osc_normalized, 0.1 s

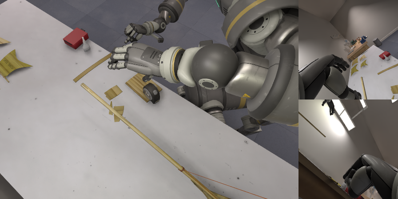R 577 -135 776, 81 42 -40, 35 21 91, 0, tips 18 37 67, 14 40 105, 5 37 62, -9 33 56, -19 33 50. L 572 272 1092, 38 -26 -89, -74 50 -45, 66, tips 12 0 104, 18 -79 105, 4 -78 106, -11 -79 102, -23 -80 90. Camera 578 566 1466, -8 -48 -87, -99 14 1

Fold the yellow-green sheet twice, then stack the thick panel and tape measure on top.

[0.015, 0.009, -0.024, 0.038, -0.085, -0.058, 1.00, 0.000, 0.000, 0.000, 0.000, 0.000, 0.000, 0.000, 0.000, 0.000, 0.000, 0.000, 0.000, 0.000, 0.000, 0.000, 0.000, 0.000, 0.000, 0.000, 0.000, 0.000, -0.64, 0.000, 0.000, 0.000, 0.000, 0.000, 0.000, 0.000, 0.000, 0.000, 0.000, 0.000, 0.000, 0.000, 0.000, 0.000]
